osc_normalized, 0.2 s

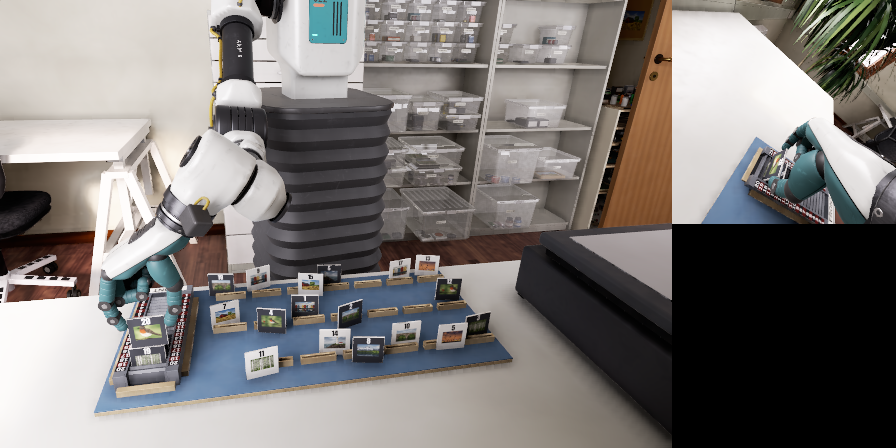R 531 -402 114, 0 0 -100, -13 -99 0, 27, tips 15 17 124, 15 75 125, 7 44 68, -10 40 61, -22 40 55. Base. Camera 1064 -342 460, -86 32 -39, 34 94 2

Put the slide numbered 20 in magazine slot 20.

[-0.004, -0.003, 0.001, 0.000, 0.000, 0.000, 0.74, 0.000, 0.000, 0.000, 0.000, 0.000, 0.000, 0.000, 0.000, 0.000, 0.000, 0.000, 0.000, 0.000, 0.000, 0.000, 0.021, 0.011, -0.018]
